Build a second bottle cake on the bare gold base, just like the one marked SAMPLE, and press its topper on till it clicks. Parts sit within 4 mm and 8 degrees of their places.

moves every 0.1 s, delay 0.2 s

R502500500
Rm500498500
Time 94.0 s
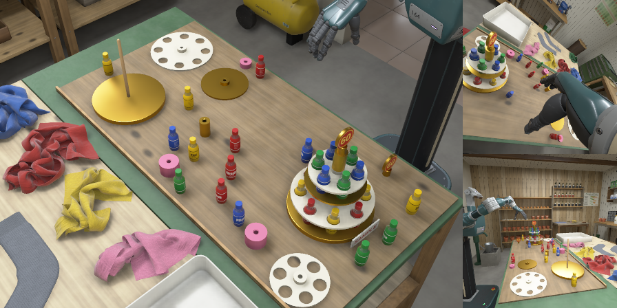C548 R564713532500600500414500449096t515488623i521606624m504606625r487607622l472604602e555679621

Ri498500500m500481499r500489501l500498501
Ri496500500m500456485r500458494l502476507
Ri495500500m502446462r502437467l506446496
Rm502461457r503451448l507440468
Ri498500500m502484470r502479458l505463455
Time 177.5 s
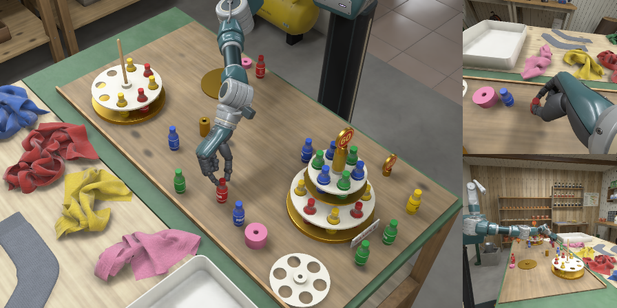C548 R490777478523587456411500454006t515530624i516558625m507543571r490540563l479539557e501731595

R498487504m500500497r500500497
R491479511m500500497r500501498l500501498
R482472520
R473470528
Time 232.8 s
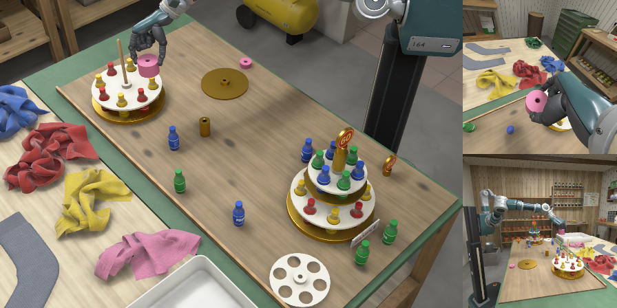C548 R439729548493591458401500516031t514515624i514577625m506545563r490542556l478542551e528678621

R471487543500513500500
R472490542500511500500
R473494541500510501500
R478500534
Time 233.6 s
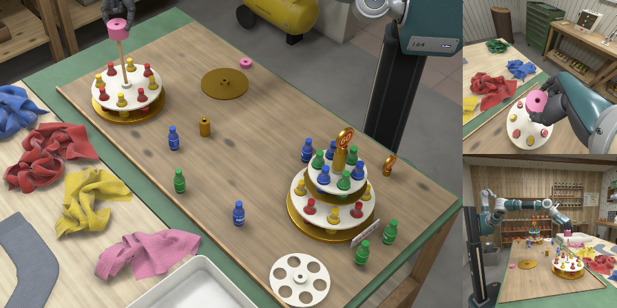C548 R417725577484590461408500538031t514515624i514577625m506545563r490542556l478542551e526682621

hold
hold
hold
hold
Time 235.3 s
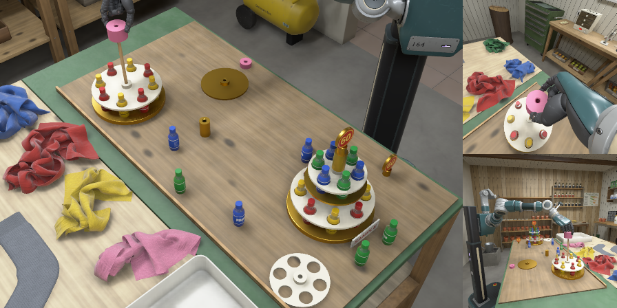C548 R417727577484590460408500539031t513514624i515576625m506545563r490543556l478542551e525684621

R502505499
R502506500
R501510500
R501514500
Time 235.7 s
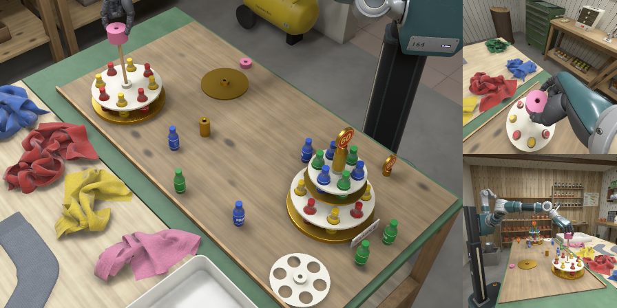C548 R417729577484589458408501539031t514514624i515576626m506545563r490543556l478542551e525685622

R502519499e495512500
R502523499
R502529498
R502535499
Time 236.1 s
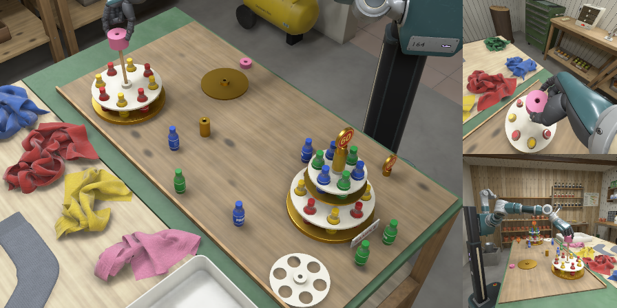C548 R417736577484589458408501539031t513515624i515576626m506545563r490543556l478542551e524687622

R502539499
R501540499t503515498
R501538499
R502535499
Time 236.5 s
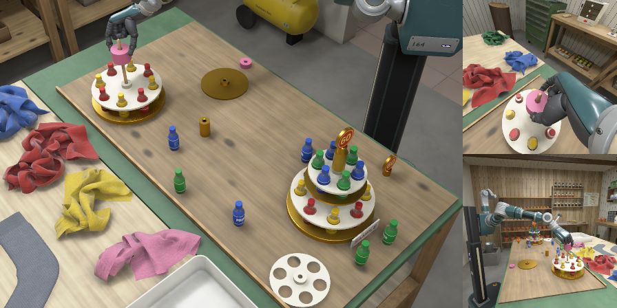C548 R417751577484589458408501539031t513515624i515577626m506545563r490543556l478542551e523691621

R502529499
R502523498
R502515499
R502510499t501511499i501488498
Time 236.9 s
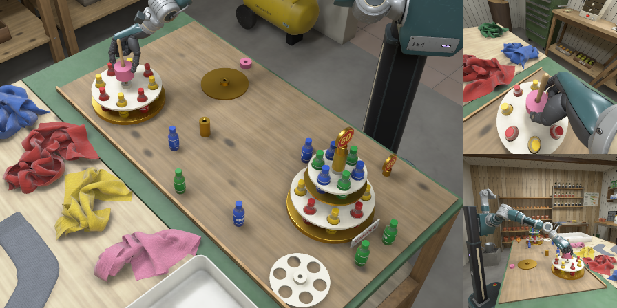C548 R417764577484589458408501539031t514515624i515577626m506545563r490543556l478542551e521694619

R502506499t500504500i500496500
Rt500499500i500501500
Rt500499500i500501500
Rt500498500i500502500
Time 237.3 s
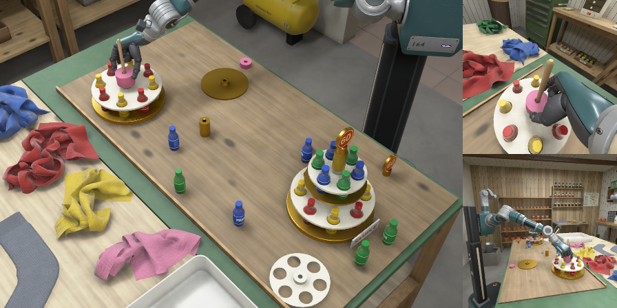C548 R417769577484589458408501539032t514514624i515577626m506545563r490543556l478542551e520695618

Rt500498500i500502500
Rt501495500i501506500m500500502r500499501l500499501
Rt501490500i500510500m500499506r500500503
Rt501492500i500509500m500498507r500499504l501498505
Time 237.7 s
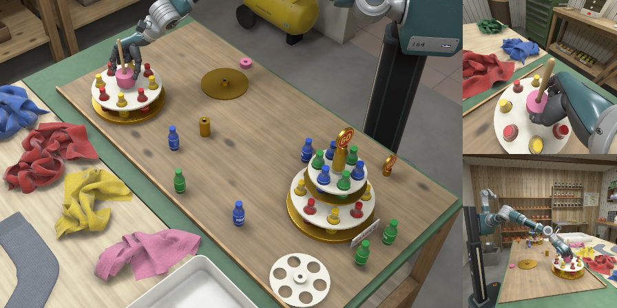C548 R417769577484589458408501539036t514512624i515580626m506545563r490543556l478542551e520695618

Rm500499507r500499503l501499504
Rm500500505r500497504
R502497502r500498504l500500502
R504494506m500501502r500498503
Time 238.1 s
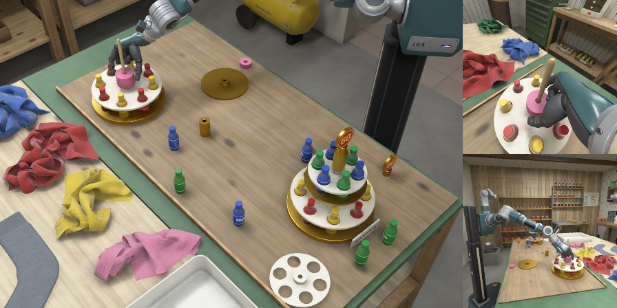C548 R417769577484589458408501539049t515503624i515590626m506543571r490541560l479540555e520695618

R511489514500502500500r500500502l500500502
R520484521500504500500r500500502e513483517
R533485524501508500500l500500502e519470516
R546492521501512500500i500502500r500501501e522462511
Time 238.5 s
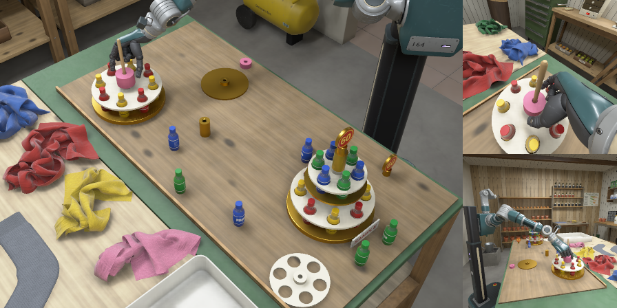C548 R418767580483589458408501540049t515503624i515590626m506544574r490539564l478539557e522693620

R554500514501515499500t500506500i500496500l501500502e522467510
R557506507500517499500t500511500i500490500e520480513
R557512502500518499500t500511500e515491514
R556515499501518500500t500504500i500491500e509498511
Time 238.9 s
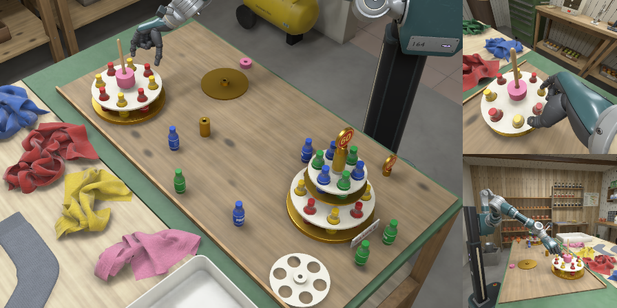C548 R438763590476590463417501556045t515506624i515588626m506544574r490540566l479539559e534676628

R555515500501518500500t500503500i500496500
R555515502501519499500t500502500i500497500
R555513506501519499500t500503500
R556510507501518499500i501495499l500500499
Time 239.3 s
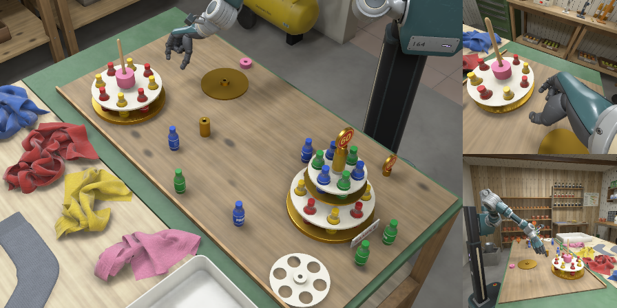C548 R458768591468590470432500574033t515513624i515578626m506544574r490540566l479539560e537675632

R554510508500517499500i500499500e501502503
R551514508500516498500i500501500e497507501
R542521506501514498500e489512496
R529526503501511499500l500500501e482516490
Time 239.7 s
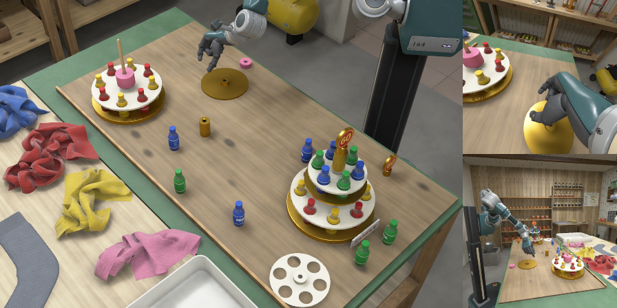C548 R482773595461590480456500590029t515516624i515576626m506544574r490540566l479540559e539674634

R516524501501507499500e482517490
R508517500501504499500
R503509499
R502504499500501500500
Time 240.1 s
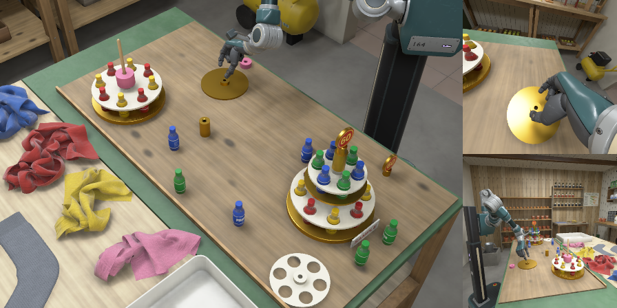C548 R493783597460591487469500595030t515516624i515578626m506544574r490540566l479539560e533680631

hold
hold
hold
hold
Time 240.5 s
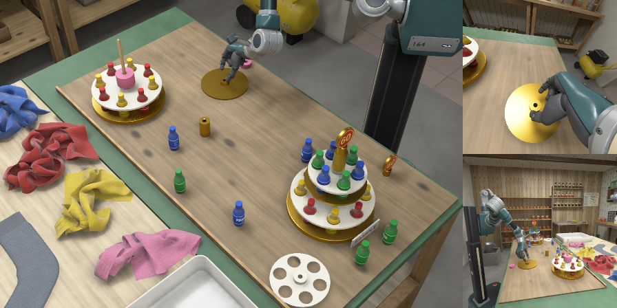C548 R493785597460591487470500595030t515516624i515578626m506544574r490540566l479540560e532681630

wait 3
R501502500
R500505500
R500509500
R501511499t500503500i500497500
R501511499t500505500i500494500
R501509499t500505500
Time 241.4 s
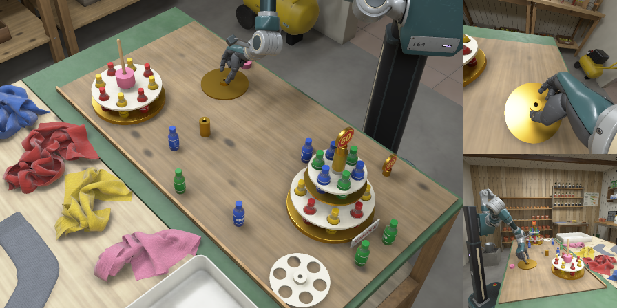C548 R493787597460591487470500595030t515516624i515578626m506544574r490540566l479539560e531682629

R501507500t500505500i500494500
R501504500t500504500i500494500
R501502500t500504500i500494500
Rt500505500i500494500
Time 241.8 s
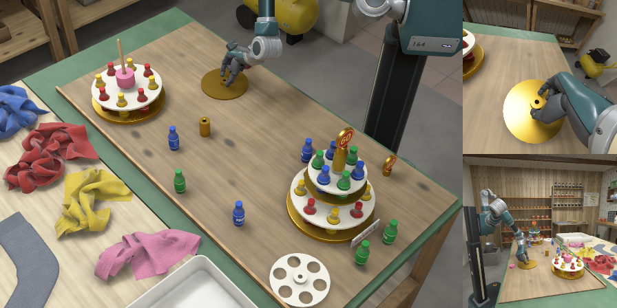C548 R493791597460591487470500595020t515522625i515571626m506544574r490540566l479540560e528684627

Rt500500499i500494500
Rt500502499i500497499
Rt501509498i501492497m500500499r500500499l500500499
Rt501516497i502487496m500500497r500500497l500500497
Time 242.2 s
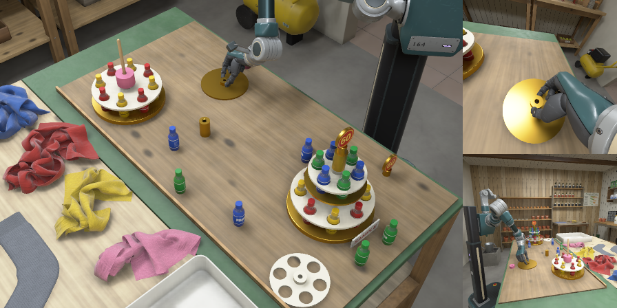C548 R493791597460591487470500595016t515523624i515565626m506544574r490540566l479539560e528684627

R501498499t501519495i502483494l501500497
R500493499500499500500i502483495m500500497r500500497
R499486499500497500500m500500497r500500497l501501498
R496473499500494500500m500500497l500500498e518483513
R493461498500490500500t502517496i503482494m500500497r500500497l500500498e527476518
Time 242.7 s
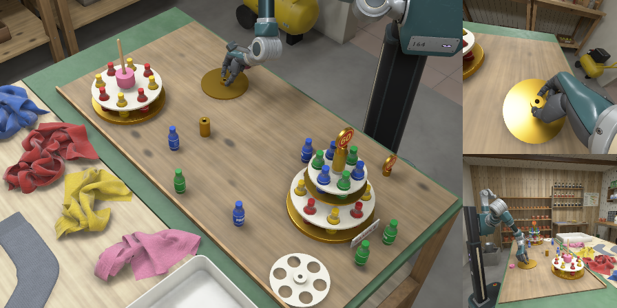C548 R493790597460591487469500595014t515526624i515565625m506544571r490540562l479540557e530683628

R486452497500487500500m500500497l500500498e533470518
R480450496500485500500m500500497r500501497l500501498e534469514
R473451494500483500500e532473510
R469453493500482500500m500500497l500501498e528478507
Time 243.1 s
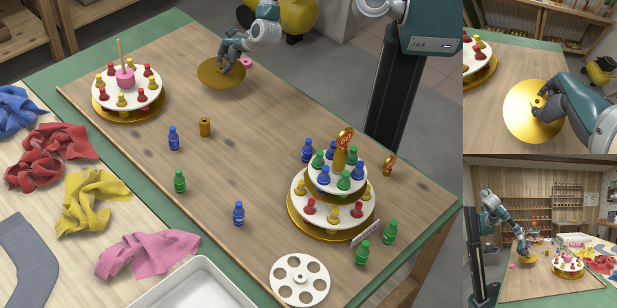C548 R489776596462591482458500591014t515526624i515564625m506544567r490540559l479540554e539674634

R467458492500483501500r499501498e520497515
R467463492500484501500e512527532
R466466492500484500500e504534530
R462465493500482500500e499518512
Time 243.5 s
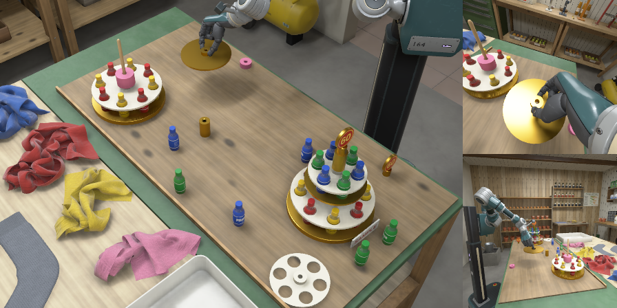C548 R475755592468591473435500576014t515525624i515564625m506544563r490542557l478541552e552670643

R460464490500481501500e494504498
R458463489500480501500e489503494
R457465489500480501500e483508492
R455467489500481501500e475515489
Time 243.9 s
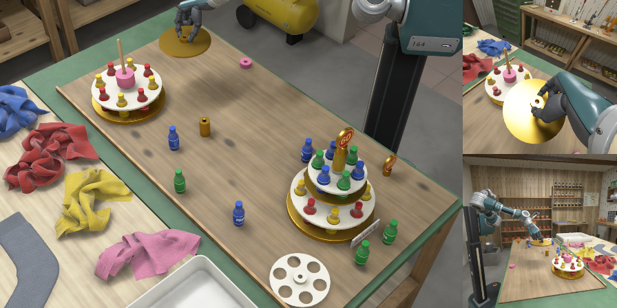C548 R459740588477591465418500557014t515525624i515564625m506544563r490542556l478541552e550674645

R452470487500481501500e467523485
R450474486500482501500e460529479
R449481486500483501500
R449488486501484501500
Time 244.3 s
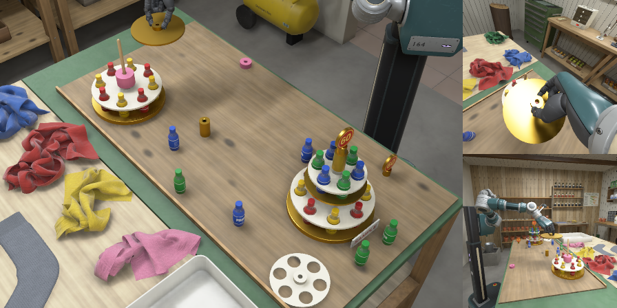C548 R442728584486591460406501535014t515525624i515564625m506544563r490542556l478541552e542679641

R456500488501487501500
R468514490500490500500
R482519494500493501500
R493515497500495501500
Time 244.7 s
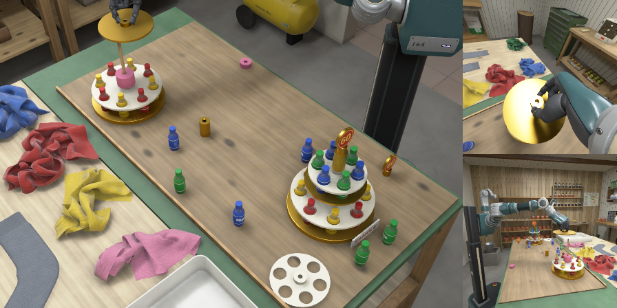C548 R421723579495591458401500513014t515525624i515564625m506544563r490542556l478541552e526691627

R499508500
hold
hold
hold
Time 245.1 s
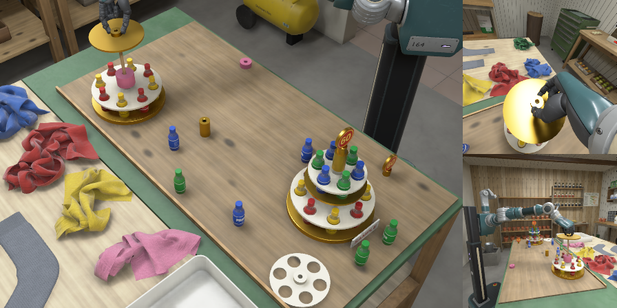C548 R416730577498591458400500505014t515525624i515564625m506544563r490542556l478541552e521698621

hold
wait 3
R504500500
R505501500
R504502500
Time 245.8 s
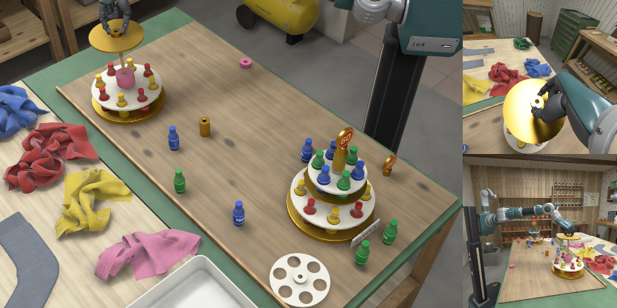C548 R416730577498591458400500505014t515525624i515564625m506544563r490542556l478541552e521698622

R502504500
R501505500
R502506499
R502507499
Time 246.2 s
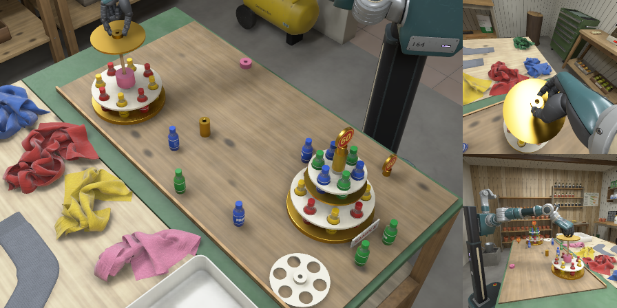C548 R417732577498591458400500505014t515525624i515564625m506544563r490542556l478541552e521698622

R502507500
R502510500
R502513499
R502518499
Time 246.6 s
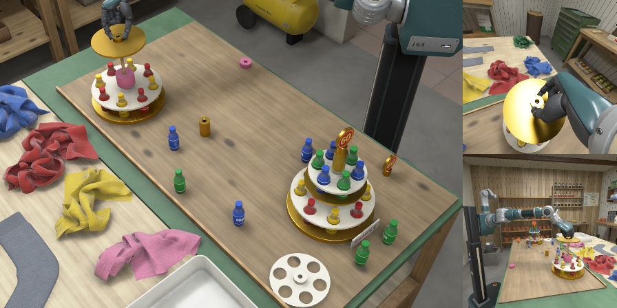C548 R417736577498591458400500505014t515525624i515564625m506544563r490542556l478541552e522699623

R502522499
R502528499t501517495m500501499r500501499l500501499
R502532499
R502533499
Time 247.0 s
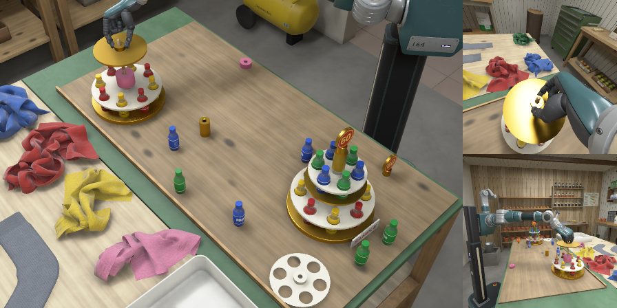C548 R417745577498591458400500505014t515526624i515564625m506544563r490542556l478542551e522702624

R502531499
R502526499
R502521499
R502514500
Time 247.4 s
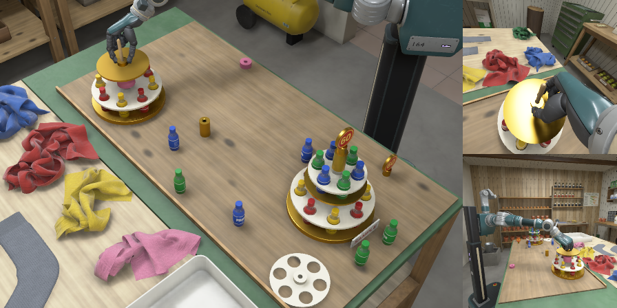C548 R417759577498591458400500505014t514526624i515564625m506545562r490543555l478542551e521706624

R502509500t501513497i502487496
Rt501504499i501495499
Rt500499500i500501500
Rt500499500i500501500
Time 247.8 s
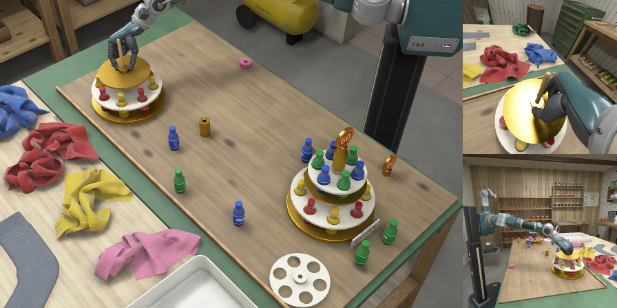C548 R417764577498591458400500505015t514525624i515565625m506545562r490543555l478542551e521707624

Rt500498500i500502500
Rt500498500i500502500
Rt500495500i500507500m500499502r500499502l500499501
Rt501492500i500510500m500499506r500499504l501498505
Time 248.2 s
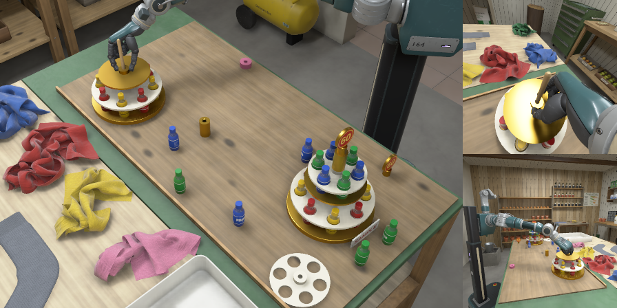C548 R417763577498591458400500505018t514523624i515567626m506545562r490543555l478542551e521707624

Rt501495500r500498507l500499503
Rm500500506l501498505
Rm500500506l500500503
R502496501r500500502
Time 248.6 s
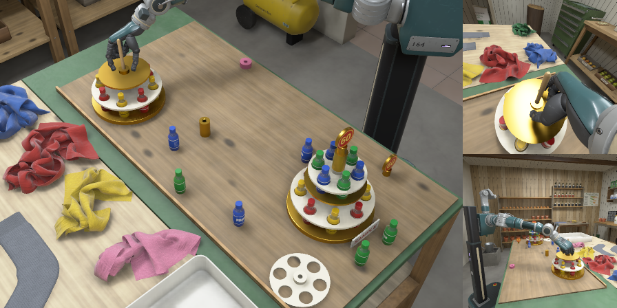C548 R417763577498591458400500505029t515517624i515577626m506544569r490540562l478540555e521707623

R503492503m500500503r500500502l500500502e501504501
R508488512r500500502
R513485520r500500502
R522485520500499500500
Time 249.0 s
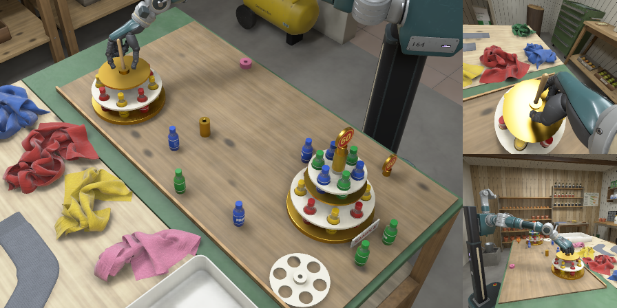C548 R418761579498591458400500505029t515516624i515578626m506544574r490540564l478540558e522707626

R529485512500497500500t500499500i500501500r500500501l501499501
R536485498500494500500t500495500i500504500
R540484484500492500500
R539482474500490500500
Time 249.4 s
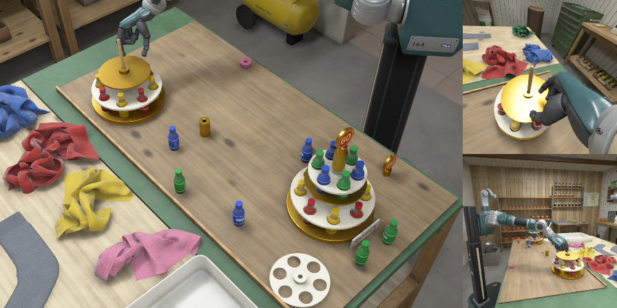C548 R428755585499591458400500501032t515515624i515579626m506544574r490540566l479539559e530701637

R536480471500490500500
R531484471500491500500
R526490474500492499500
R519501480499494499500
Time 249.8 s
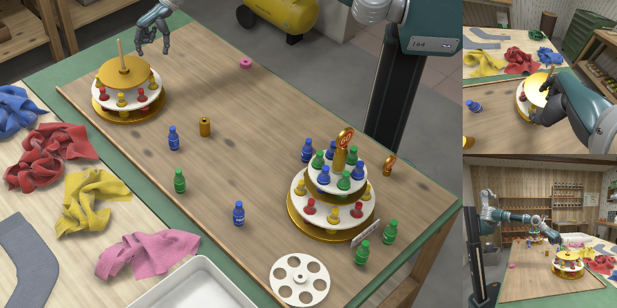C548 R444747574504591458401499488036t515512624i515581626m506544574r490540566l479539560e536694642

R512512487499496500500e497509500
R506516493500497500500e496513500
R503513496e495510498
R502507498
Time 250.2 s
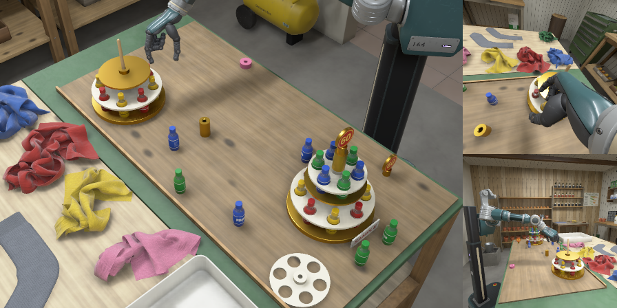C548 R449751569508591458402500481036t515512624i515581626m506544574r490540566l479539560e536696643

hold
hold
R501500500
B500500495
B500500484
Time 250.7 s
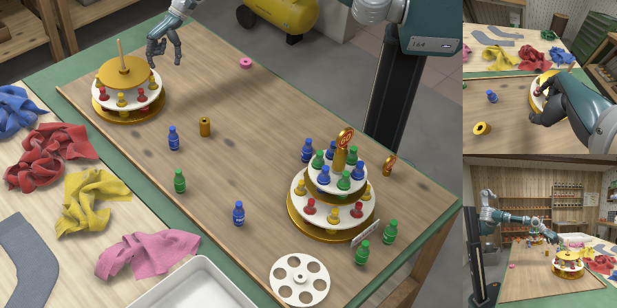C548 R449753568508591458402500481036t515512624i515581626m506544574r490540566l479539560e536696643

B500500469
B500500454
B500500442
B500500434
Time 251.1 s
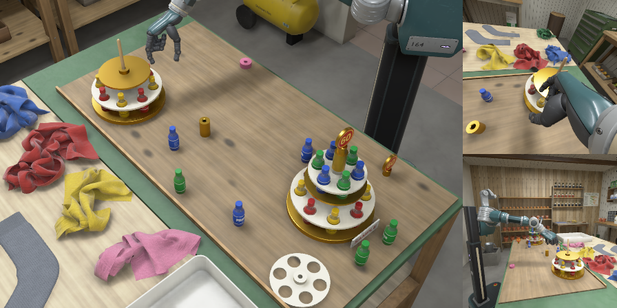C548 R448753576506591458401500485036t515512624i515581626m506544574r490540566l479539560e538696647

B500500428
B500501425
B500501424
B500500428
